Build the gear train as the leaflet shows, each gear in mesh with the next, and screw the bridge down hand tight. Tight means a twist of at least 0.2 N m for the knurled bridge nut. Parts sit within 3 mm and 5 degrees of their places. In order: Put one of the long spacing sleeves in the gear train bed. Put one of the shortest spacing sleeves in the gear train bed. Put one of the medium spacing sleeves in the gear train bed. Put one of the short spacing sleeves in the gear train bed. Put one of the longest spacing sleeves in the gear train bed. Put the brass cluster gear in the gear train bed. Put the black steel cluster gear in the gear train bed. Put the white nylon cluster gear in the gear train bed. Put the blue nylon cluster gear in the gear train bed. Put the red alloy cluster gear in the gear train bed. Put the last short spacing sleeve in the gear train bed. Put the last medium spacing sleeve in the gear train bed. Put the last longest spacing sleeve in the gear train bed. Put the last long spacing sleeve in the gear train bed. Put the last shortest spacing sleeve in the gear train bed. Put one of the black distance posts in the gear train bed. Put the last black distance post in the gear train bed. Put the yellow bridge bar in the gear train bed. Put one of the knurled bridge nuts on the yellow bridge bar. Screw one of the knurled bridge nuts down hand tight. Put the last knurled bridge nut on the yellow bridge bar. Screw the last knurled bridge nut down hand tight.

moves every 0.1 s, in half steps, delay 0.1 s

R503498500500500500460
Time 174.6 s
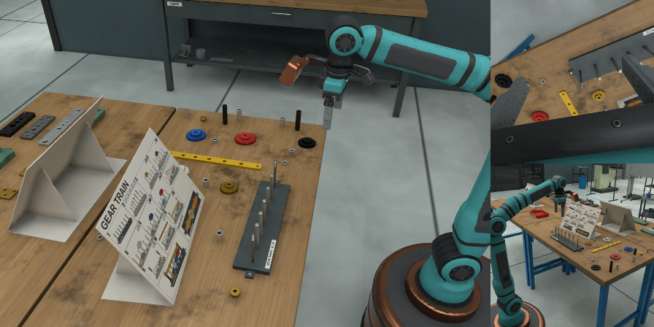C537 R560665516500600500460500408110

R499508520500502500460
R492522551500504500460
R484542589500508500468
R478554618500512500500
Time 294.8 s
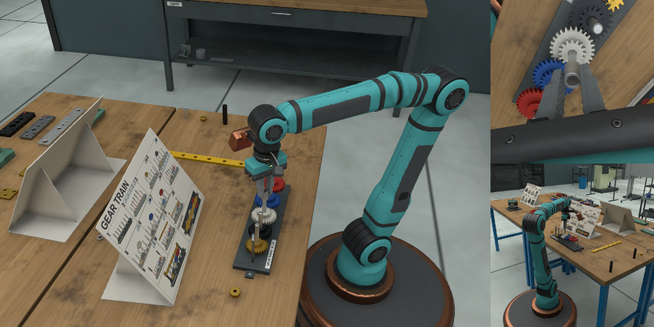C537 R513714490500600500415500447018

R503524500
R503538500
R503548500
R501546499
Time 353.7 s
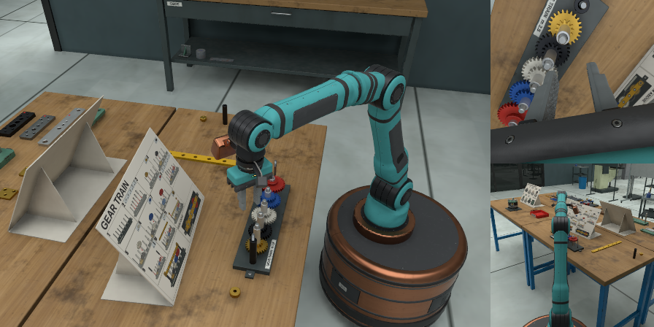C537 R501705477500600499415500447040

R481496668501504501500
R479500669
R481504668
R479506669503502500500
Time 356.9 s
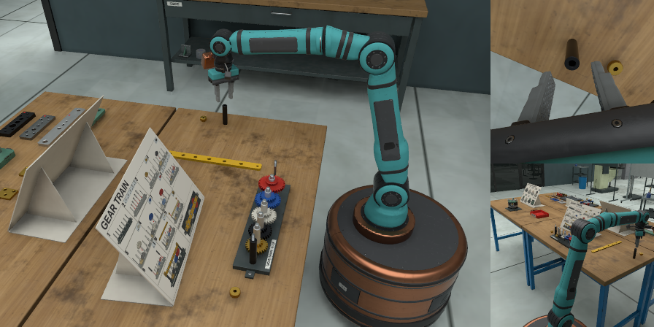C537 R478721641500600500411500455044

R501540499
R501542499
R501540499
R501538499
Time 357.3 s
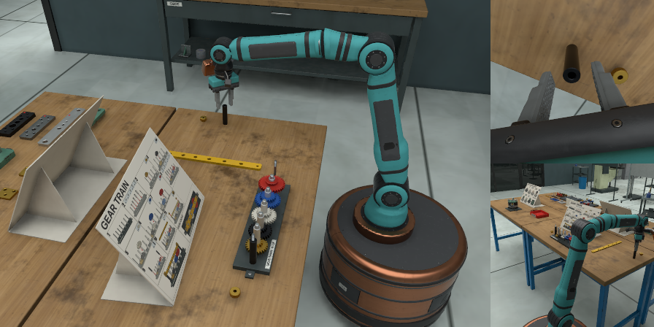C537 R478729641500600500411500455044

R501526499
hold
R503504500
hold
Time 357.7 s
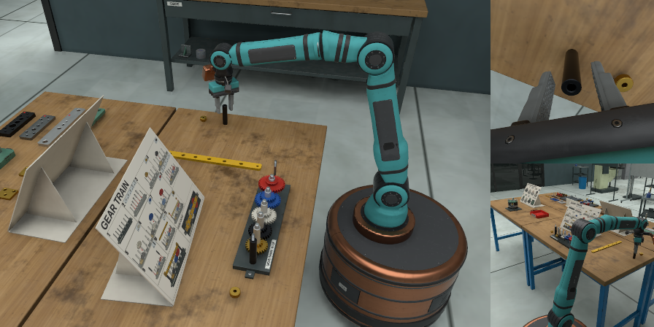C537 R478732641500600500411500455044

R503498500499500501468
hold
hold
hold
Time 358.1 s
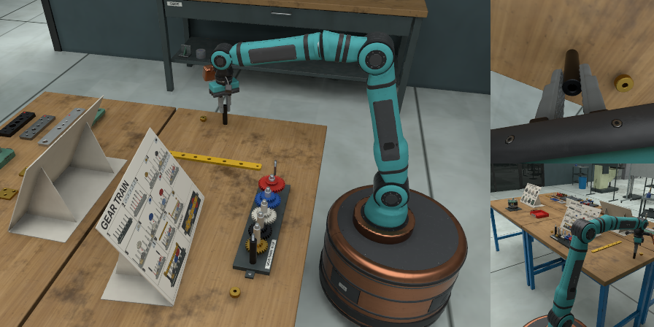C537 R478733641500600499411499455018

hold
hold
R501496499500500500490
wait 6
R500496497
hold
hold
hold
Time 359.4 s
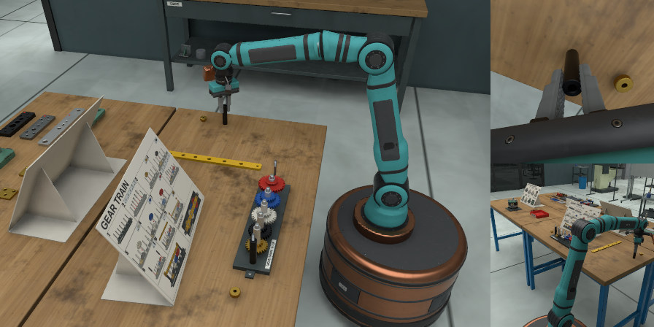C537 R478732640500600499411500455018

hold
R508472485500502500500
R514448465500504500500
R528424430501510501500
R541420400501514501500
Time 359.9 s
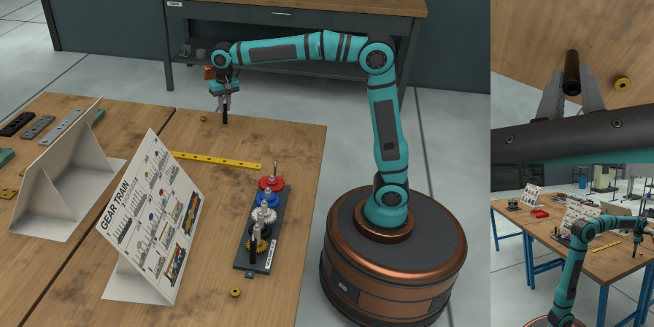C537 R479728637500600499410500456018

R550426375500518500500
R555432365499520499500
R558440362499522499500
R562446361499522499500
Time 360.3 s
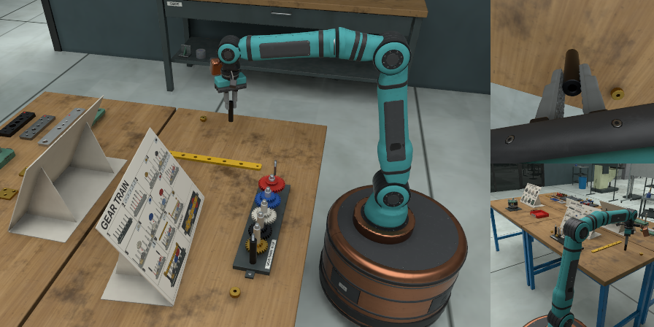C537 R487716617499600500406500466018

R566450360500524500500
R568456358499526499500
R568460358497526500500
R571466358497526500500
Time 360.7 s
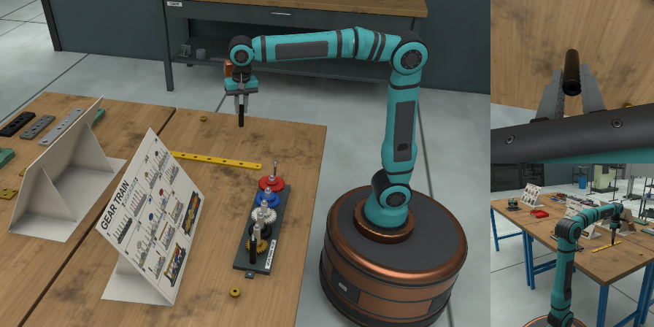C537 R498708593499600501402500480018

R571470358499524499500
R572474357499524499500
R569476357499524499500
R569478357497522500500
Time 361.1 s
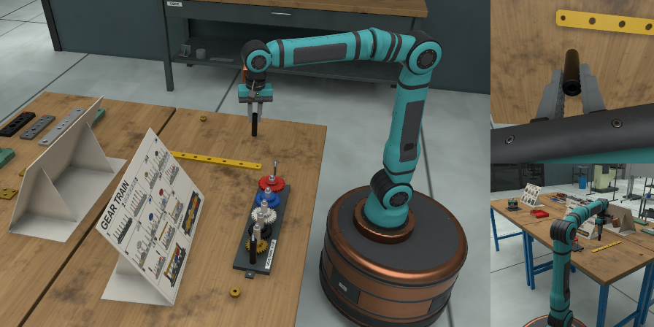C537 R510703569500600501400500495018

R564476362497520500500
R556476372499516499500
R544476391499512499500
R533480418499508499500
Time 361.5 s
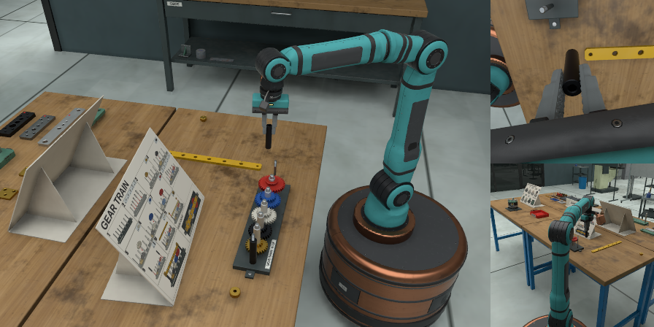C537 R520699546499600501400499507018

R520486451
R509492478
hold
hold
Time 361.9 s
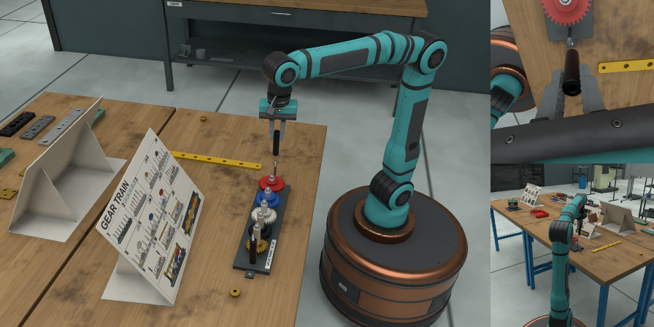C537 R523697537500600500400500509018

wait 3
R503496503
R501498504
hold
hold
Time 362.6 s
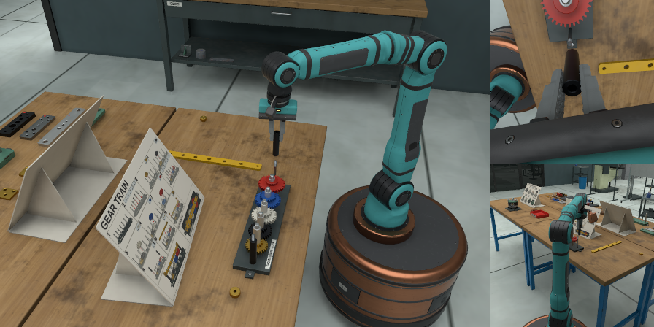C537 R523698537500600500400500509018

hold
hold
R503498489
R504500478500502500500
R502502476
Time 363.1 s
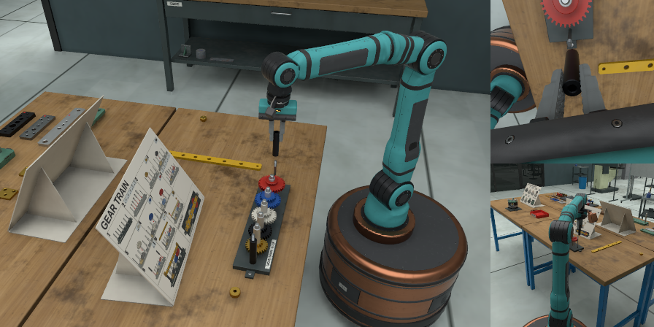C537 R523698536500600500400500510018

R503502486
R503504497
R504506502
R503510503
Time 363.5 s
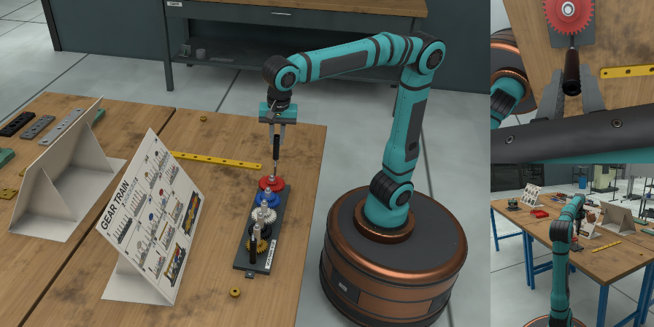C537 R523699534500600500401500510018

R501512501
R501514501
R501518501
R504530502
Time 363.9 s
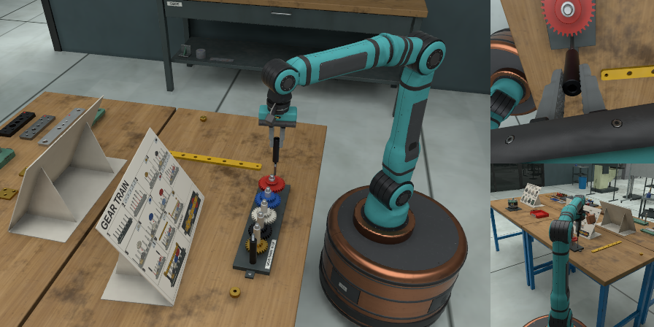C537 R523702534500600500401500510018

R504544502
R504556502
R501564501
R501568501
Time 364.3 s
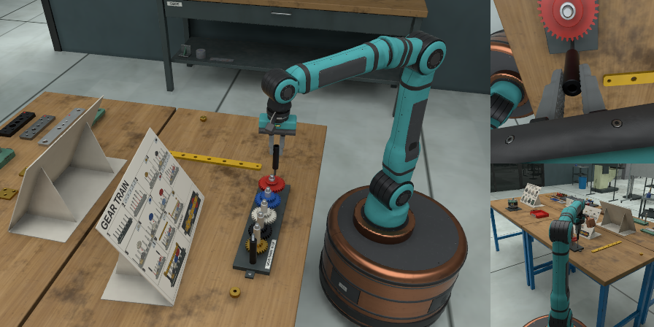C537 R523711534500600500401500510018

R501570501
R503566503
R504560502
R503546503
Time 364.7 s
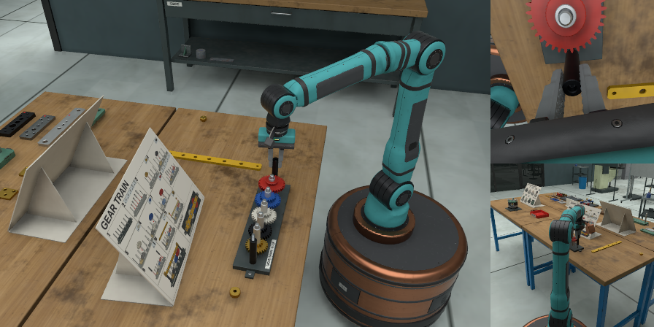C537 R523724534500600500401500510018

R501532501500500503516
R501516501
hold
R504500502500500500500
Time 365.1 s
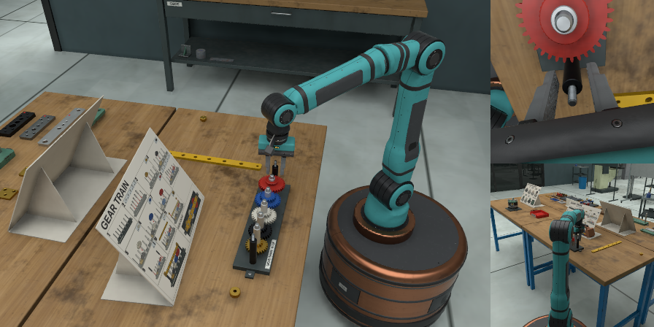C537 R523728534499600500401499510034

hold
hold
R501496501
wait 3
R501470501
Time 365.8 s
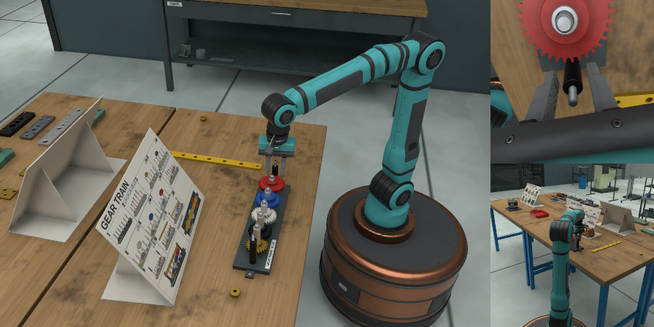C537 R523728534499600500401499510034

R501442501
R498414504500496500500
R491404511500490500500
R459412535500470500500
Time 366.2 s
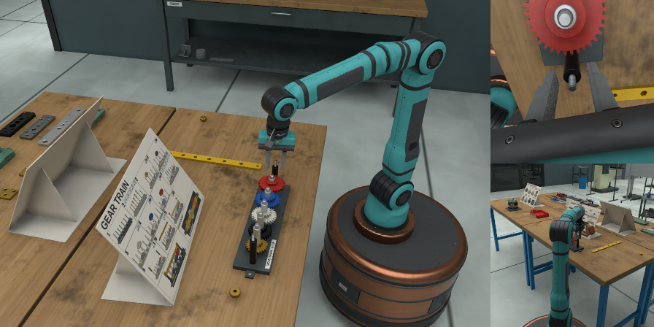C537 R523719534499600500400499509034

R424428562500446500520
R393462585500424500500
R379492593500410500500
R377526594500402500500
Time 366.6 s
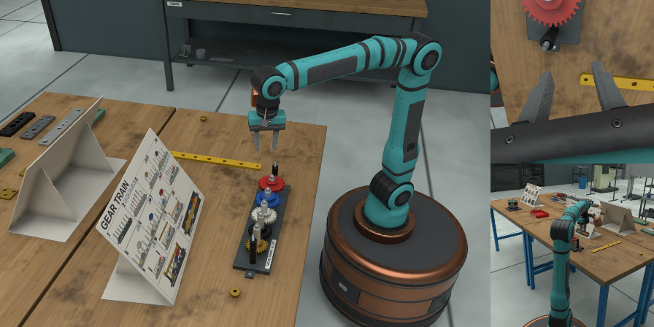C537 R510708544500600500403500477054

R380548591500400500500
R385568590500400503500
R388576588500402503500
R395580584500408503500
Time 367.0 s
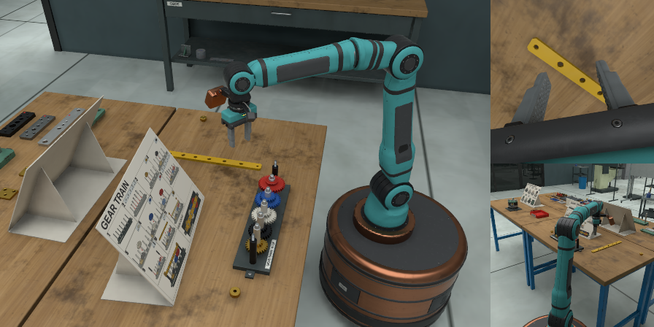C537 R489716559500600499432500427054

R402576580501420501500
R418562567501440501500
R437544556500458503500
R463524534
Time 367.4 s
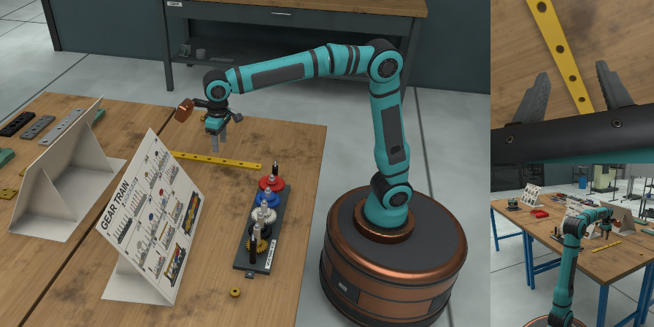C537 R473729571501600500470500405054

R484508518500490503500
hold
hold
R501498501500500500500
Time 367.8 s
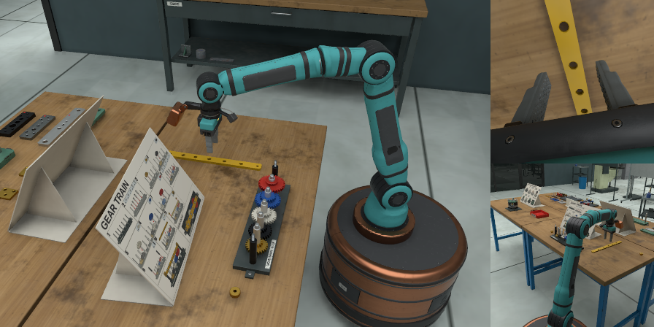C537 R470731574500600500477500403054

R501502501
R501516501
R503532503500502500500
R503546503
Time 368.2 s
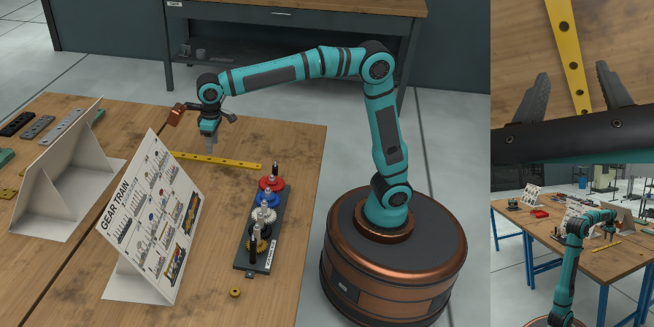C537 R470733575500600500477500403054

R503552503
R501550501
R501544501
R501538501
